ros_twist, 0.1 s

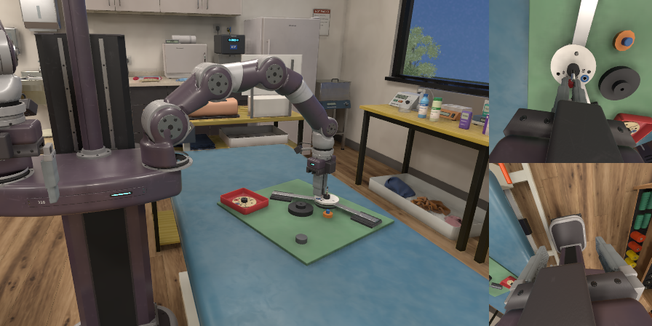R 341 -75 277, 0 0 -100, 0 -100 0, 94. L -4 689 47, 0 1 -100, 40 -92 -1, 11. Base. Camera 943 119 518, -90 29 -33, 30 95 1

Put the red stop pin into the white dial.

right_twist: {linear: {x: 0.000, y: 0.000, z: 0.000}, angular: {x: 0.00, y: 0.00, z: 0.00}}
right_gripper: {position: 0.094}
left_twist: {linear: {x: -0.003, y: -0.002, z: -0.002}, angular: {x: 0.00, y: 0.00, z: 0.00}}
left_gripper: {position: 0.021}
cmd_vel: {linear: {x: 0.000, y: 0.000}, angular: {z: 0.00}}
